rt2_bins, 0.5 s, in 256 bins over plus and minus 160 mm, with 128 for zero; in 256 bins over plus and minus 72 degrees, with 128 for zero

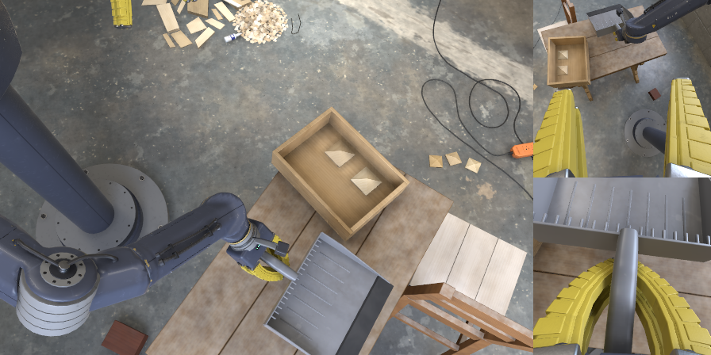R 763 -143 839, 59 -14 -80, -24 -97 -1, 0. L 436 148 1259, 48 -48 -73, -57 -81 15, 110. Camera 774 -370 1926, -9 38 -92, 96 29 2

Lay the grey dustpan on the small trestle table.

0 132 113 76 128 127 111 255 128 128 128 128 128 128 0
